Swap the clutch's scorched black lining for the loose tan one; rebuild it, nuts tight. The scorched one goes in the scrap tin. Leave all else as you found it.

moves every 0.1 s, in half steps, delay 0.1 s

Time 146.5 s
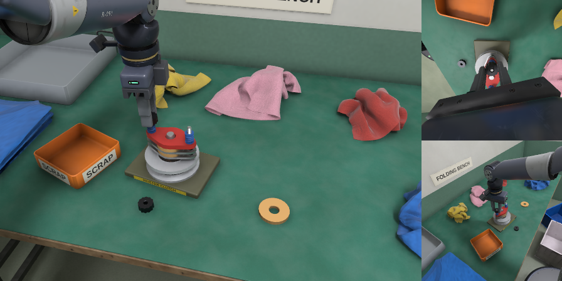C539 R467609398500600500487500599028e442520324

R500498500498382501500
R501498502498380501500
R501498502498378501500
R500498503500380500500
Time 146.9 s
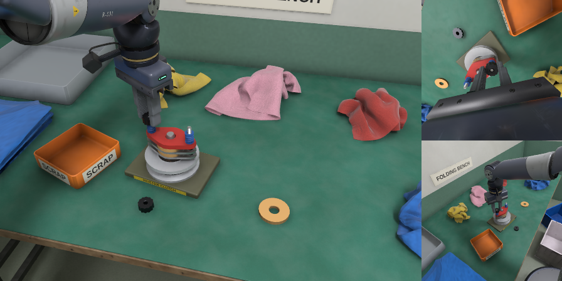C539 R467609397500600500415500552028e442520324

R500498503500380500500
R500498503500380500500
R498498501500380500500
R497498502501380502500
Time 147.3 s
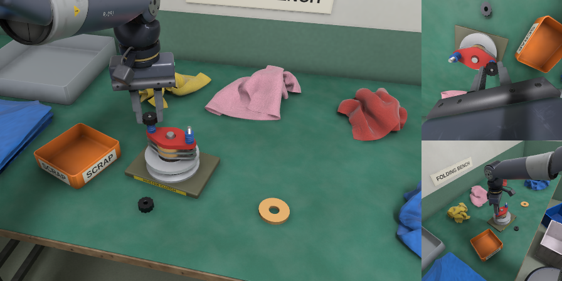C539 R468609397500600500406500466028e442520324

R497498502498380501500
R497498502498382501500
R497498502500382503500
R496498501500380503500
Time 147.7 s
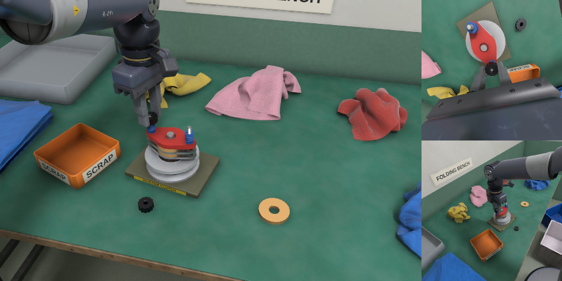C539 R468609398501600500467500405028e442520324

R496498501500378503500
R496498501498380501500
R497498500498380501500
R497498500498388501500
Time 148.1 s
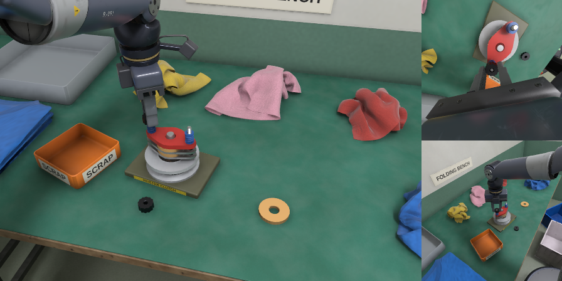C539 R468609398500600501554500416028e442520323

R496498498498430501500
R496498498498476501500
hold
hold
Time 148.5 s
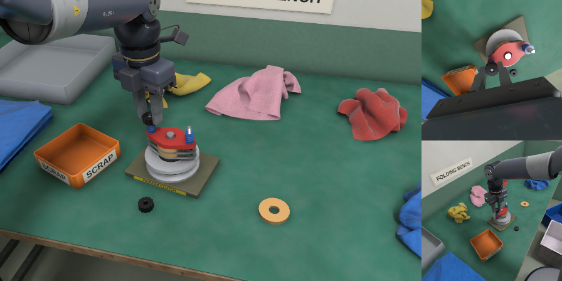C539 R468609398500600500584500446028e442520324

R496498498500500500510
R496498498500500500508
hold
hold
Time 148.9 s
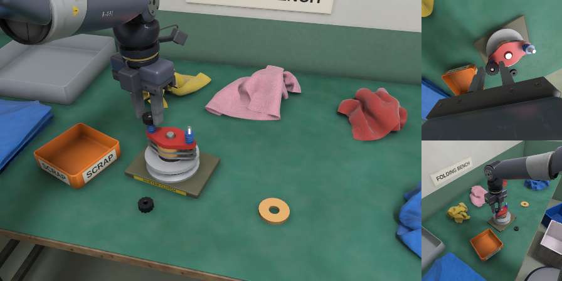C539 R467609398500600500584500446036e442520323

R502500499500510500500
R502500499500550500500
R502498499500594500500
R500498497500616500500
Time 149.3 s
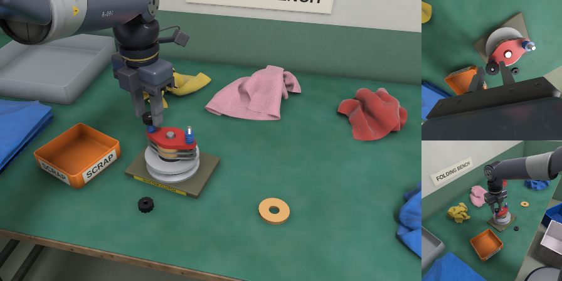C539 R467609398500600500568500426036e442520324

R500498497502620499500
R499500498502618499500
R499498498500620500500
R500498497500618500500
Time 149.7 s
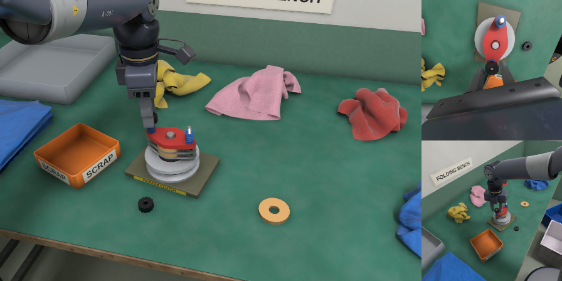C539 R467609398500600500486500401036e442520324

R502498499502620499500
R500500500502620499500
R499500498500620500500
R500498497500620500500
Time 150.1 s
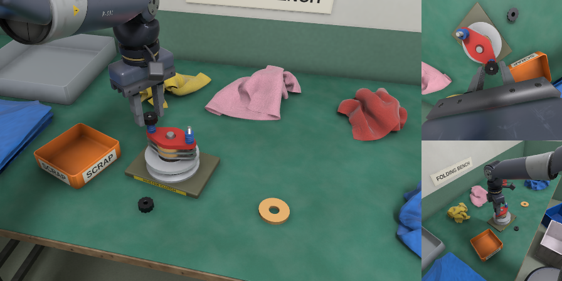C539 R467609398500600500413500450036e442520324

R500498497502618499500
R500498497502620499500
R499498498502620499500
R500498500502622499500
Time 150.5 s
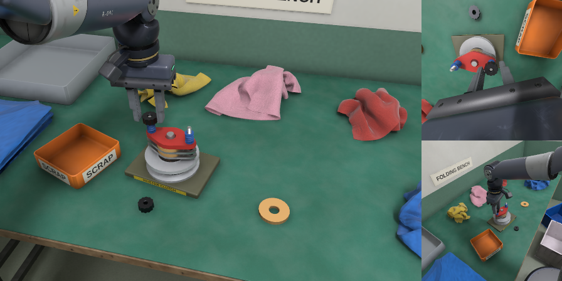C539 R467609398500600500407500536036e442520324

R502500499503618500500
R500500497501618502500
R500498497500618500500
R500498500502618499500
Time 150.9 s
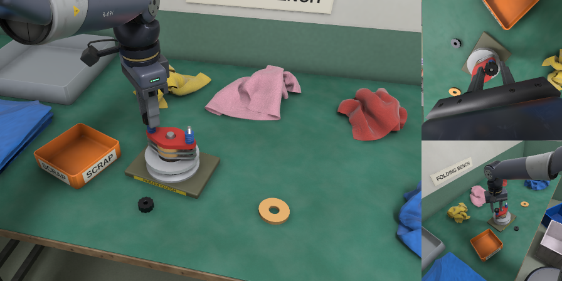C539 R467609398500600500470500595036e442520324

R499498498502620499500
R500498497500618500500
R500500497500610500464
R500500500502570499500
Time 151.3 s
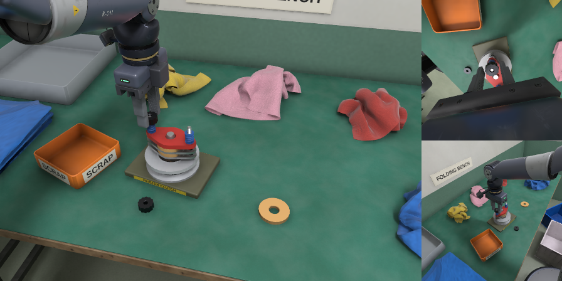C539 R467608398500600500555500584036e442520324

hold
hold
R499498498500492500500
R499498498500450500500
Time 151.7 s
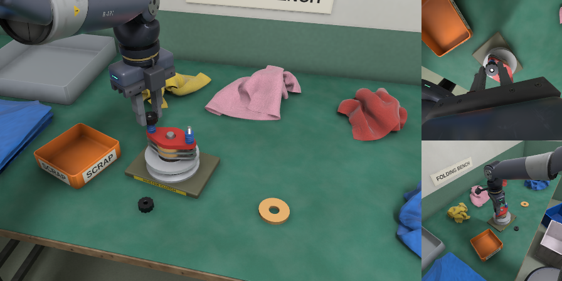C539 R467609398500600500571500571028e442520324

R499498498500406500500
R499498498500386500500
R500498500498382501500
R500498500498380501500
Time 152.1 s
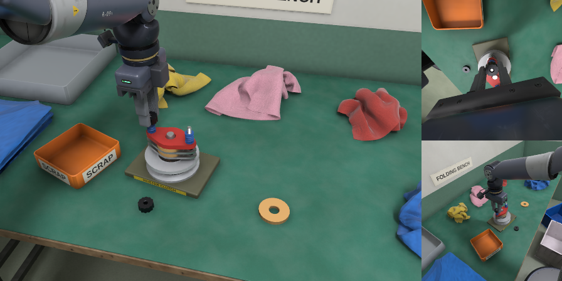C539 R467609398500600500509500600028e442520324

R500498500498382501500
R500498500498380501500
R500498500498380501500
R500498500498380501500
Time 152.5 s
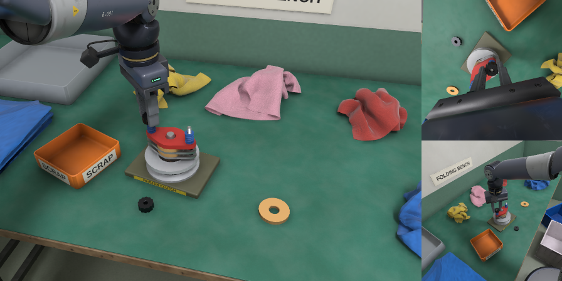C539 R467609398500600500428500570028e442520323

R500498503500380500500
R500498503500382500500
R498498501500382500500
R498498501500380500500
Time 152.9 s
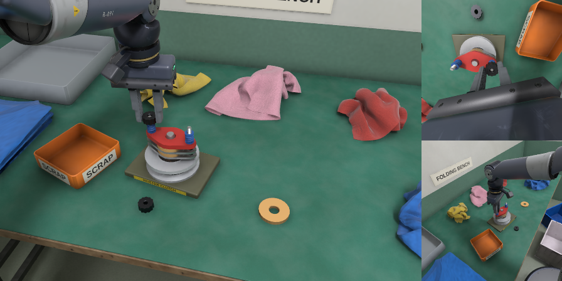C539 R468609397500600500401500488028e442520323

R498498501498380501500
R497498502498380501500
R497498502498378501500
R497498502500380503500
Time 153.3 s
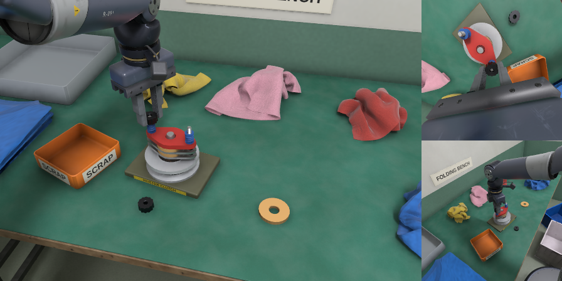C539 R468608398501600500448500415028e442520324

R496498501500380503500
R496498501500380503500
R496498501498382501500
R497498500498380501500
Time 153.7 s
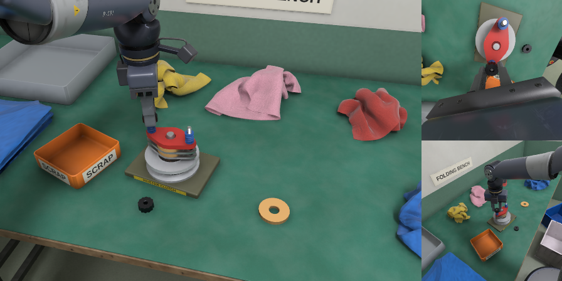C539 R468608398500600500534500406028e442520324

R497498500498388501500
R497498500498430501500
hold
R496498498500496500500
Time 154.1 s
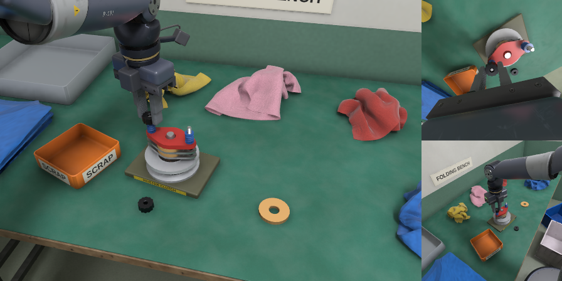C539 R468608398500600500584500445028e442520324

hold
hold
R496498498498500501510
R496498498498500501508
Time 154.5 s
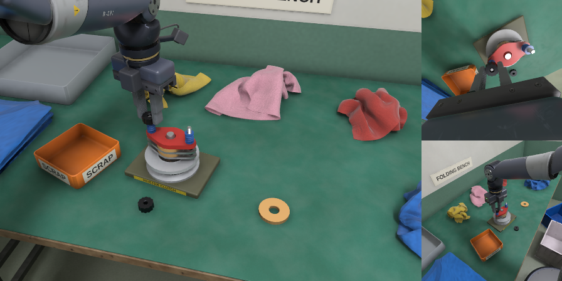C539 R467608398500600500584500446031e442520324

R499498498500502500500
hold
R502498499500510500500
R500498497500550500500
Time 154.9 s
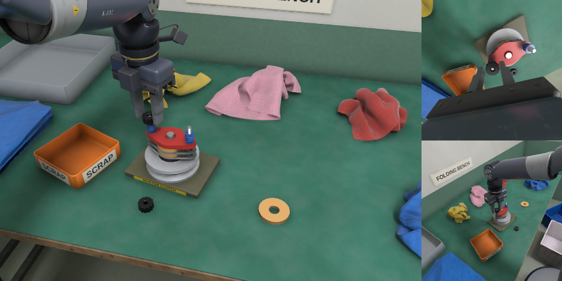C539 R467608398500600500583500444036e442520324

R500498497502594499500
R500500497502614499500
R500500500500620500500
R500498500500620500500
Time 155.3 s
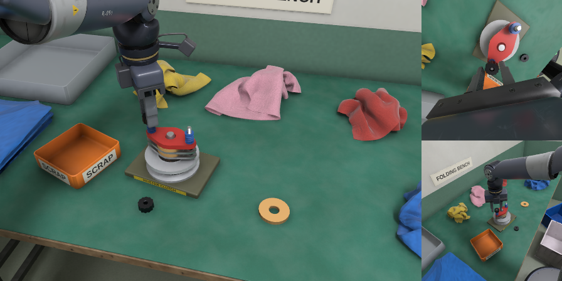C539 R467608398500600500518500402036e442520324

R500498497502618499500
R500498497502618499500
R500498497500618500500
R499498498500618500500
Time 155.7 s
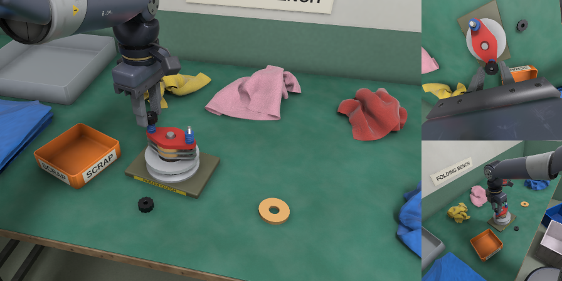C539 R467608398500600500435500424036e442520324

R499500498502618499500
R502500499502620499500
R502498499502620499500
R500498497500620500500
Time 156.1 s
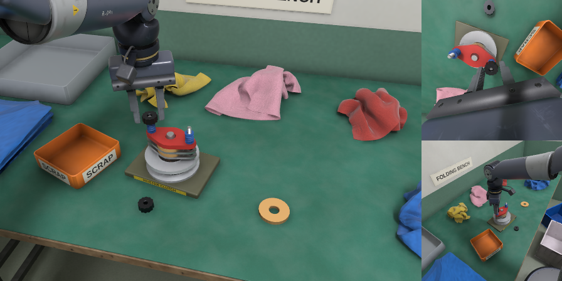C539 R467608398500600500400500503036e442520324

R499498498501618502500
R500500500502618499500
R500500497502618499500
R500498497502620499500
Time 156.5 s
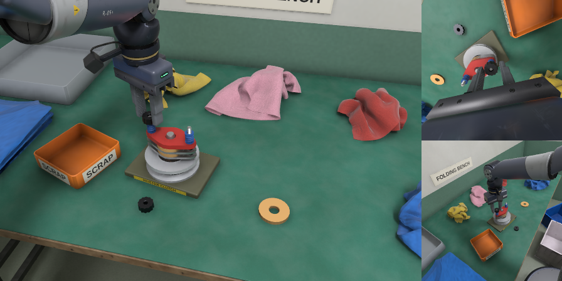C539 R467608398500600500439500579036e442520324

R500498497502618499500
R500498500500618500500
R499498498501620502500
R500498497502620499500
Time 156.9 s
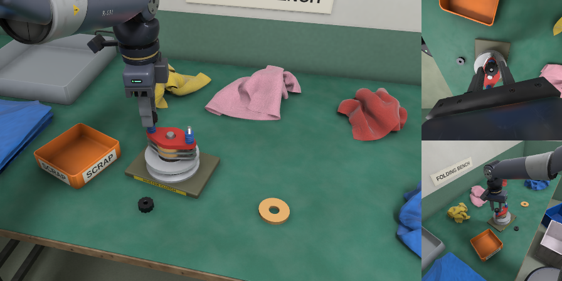C539 R467608398500600500524500597036e442520324

R500500497502618499500
R500500500502618499500
R502498499502610499464
R499498498500568500500
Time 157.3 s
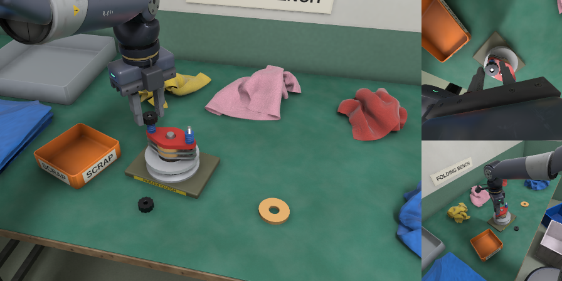C539 R467608398500600500590500545032e442520324

R499498498500524500500
hold
hold
hold
R499498498500450500500
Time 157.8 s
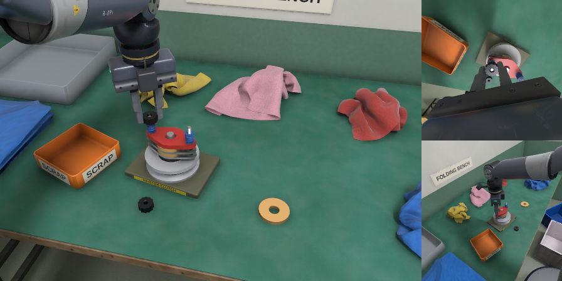C539 R467608398500600500594500535028e442520324

R499498498500400500500
R499498498498382501500
R500498497498384501500
R500496497498382501500
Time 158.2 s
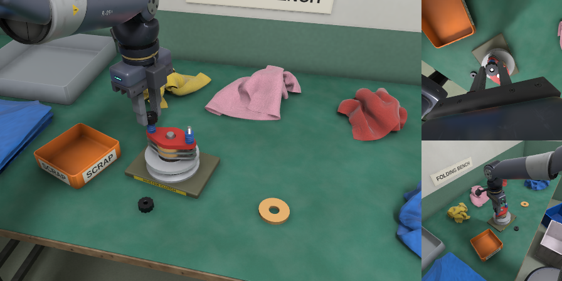C539 R467608398501600500540500592028e442520323

R500496500498382501500
R500496500498380501500
R500496500498380501500
R500496500498378501500
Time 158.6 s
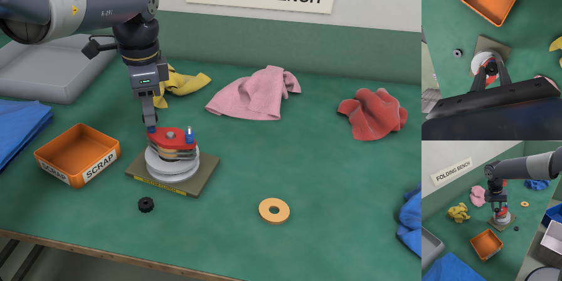C539 R467608398500600500454500589028e442520323

R501496502498380501500
R501496502500382500500
R500494503500380500500
R500494503500382500500
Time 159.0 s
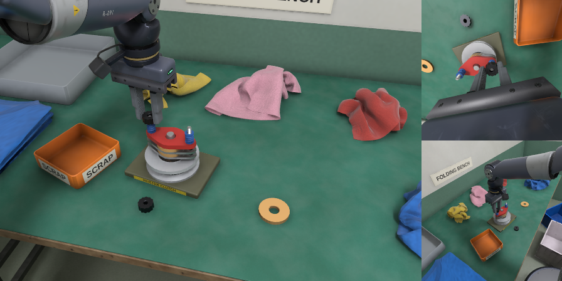C539 R468608397500600500402500520028e442520323

R500494503500382500500
R498494501500382500500
R497494502500378500500
R497494502501380502500
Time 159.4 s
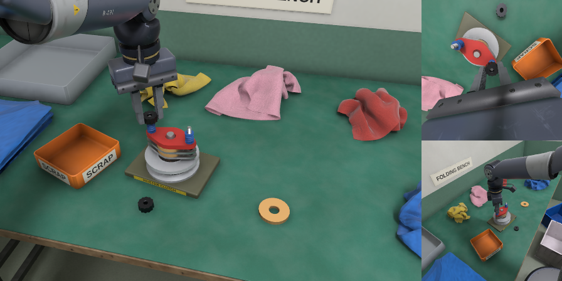C539 R468608397501600500423500436028e442520323

R497494502500380503500
R497492502500382503500
R496492501500380503500
R496492501498380501500
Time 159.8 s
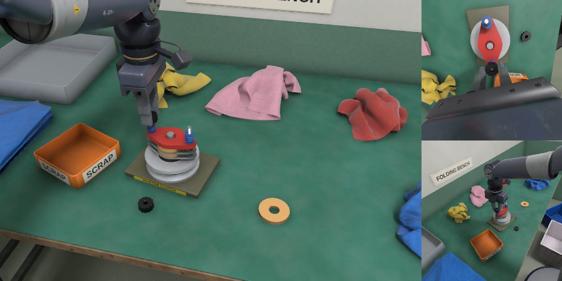C539 R468608398500600500501500400028e442520323

R496492501498380501500
R496492501500382503500
R496492498498390501500
R499496498500430500500
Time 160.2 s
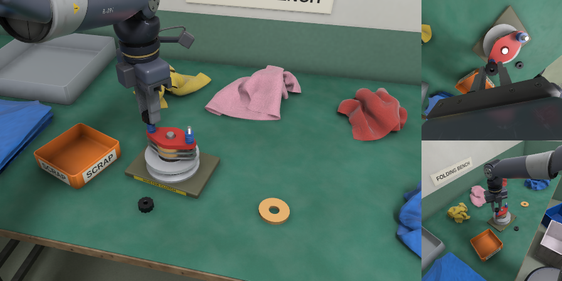C539 R468607398500600500577499436028e442520323

R499498498501474502500
hold
hold
R498486497
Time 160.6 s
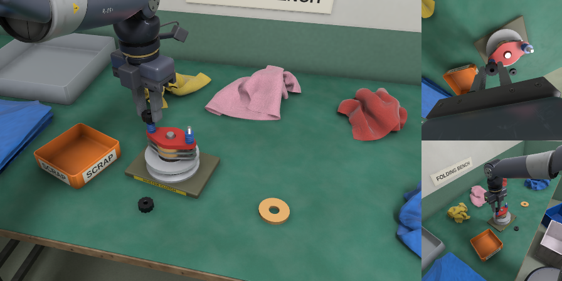C539 R468607398500600500584500446028e442520323

R497472495500504500500
R491464487500510500500
R484464474500516500500
R470476448500522500500
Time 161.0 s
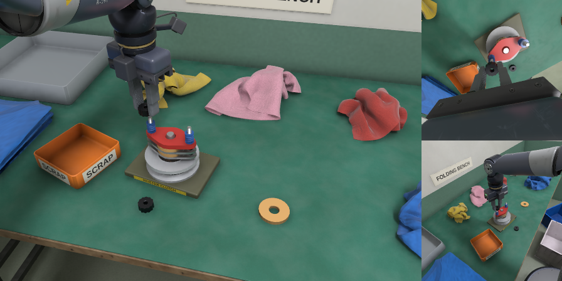C539 R466601395500600500580500440028e440517319

R457492425500526500500
R449506411500532500500
R448520414500534500500
R457550430500536500500
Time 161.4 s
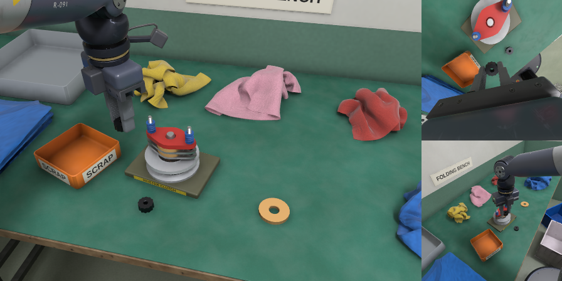C539 R456602378500600501564500423028e434510304

R472578451498538501500
R487598475498536501500
R496604491500532500500
R499598498500528500500
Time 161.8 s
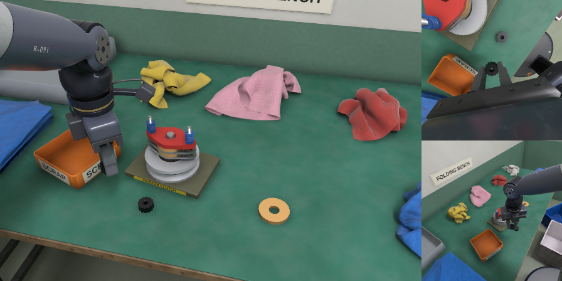C539 R452622371500600500542500409028e434511308

R500588500500524500500
R500562500502516499500
R500538497503508500500
R500516497
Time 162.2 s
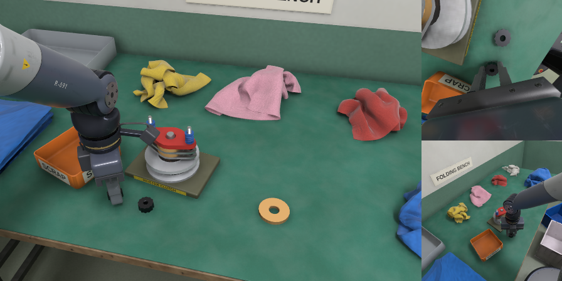C539 R452636371500600500529500404028e437515317

R500502500500500500500
hold
hold
hold
R502498499500500500514
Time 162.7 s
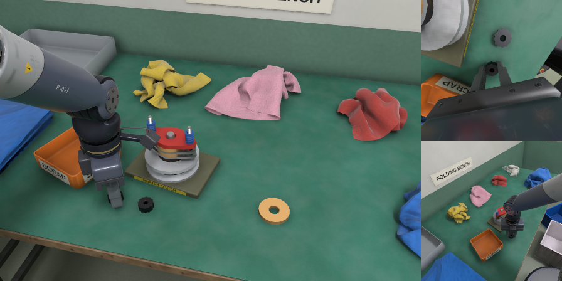C539 R452637371500600500529500404028e437516318

hold
hold
hold
R499492498
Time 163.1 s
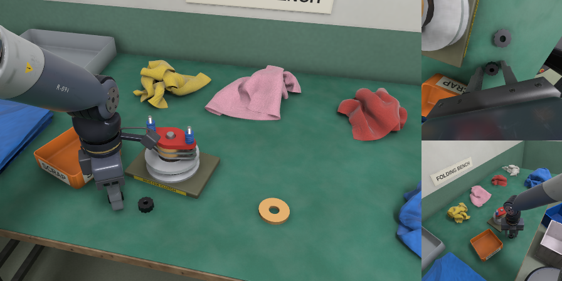C539 R452637371500600500529500404042e437516318

R499480498
R502456499500506500500
R502430499500516500500
R502412499500524500532
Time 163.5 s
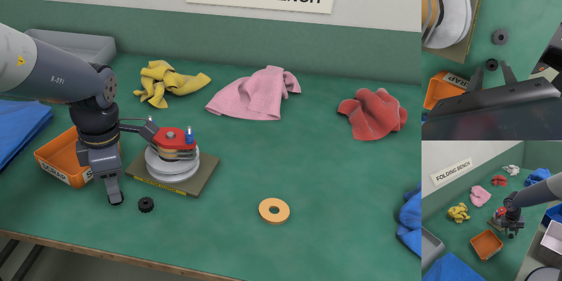C539 R452628372500600500524500403042e435513312

R502402499500528500500
R508400504500532500500
R522406517500534500500
R540420533500536500500
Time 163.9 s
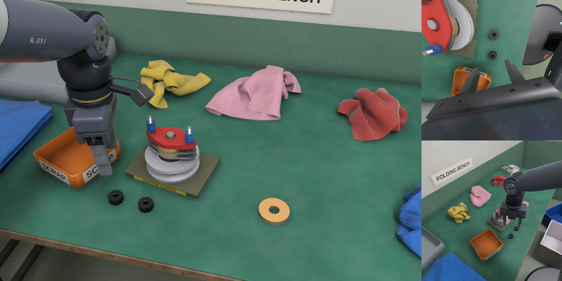C539 R454607373500600500501500400070e433509302

R558446547500536500500
R572472559500536500500
R577490563500532500500
R571500558500526500500
